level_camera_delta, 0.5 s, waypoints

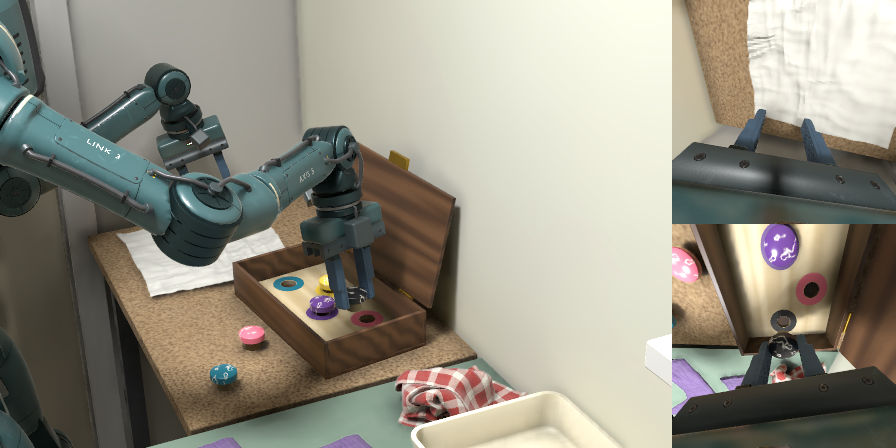R 2 751 1365, 14 98 -17, 76 0 65, 36. L -238 761 1775, 26 96 12, -94 28 -19, 50. Base. Camera 841, -1 43 91, 100 3 0

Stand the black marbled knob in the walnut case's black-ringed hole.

R506540496500504500488 L500500500
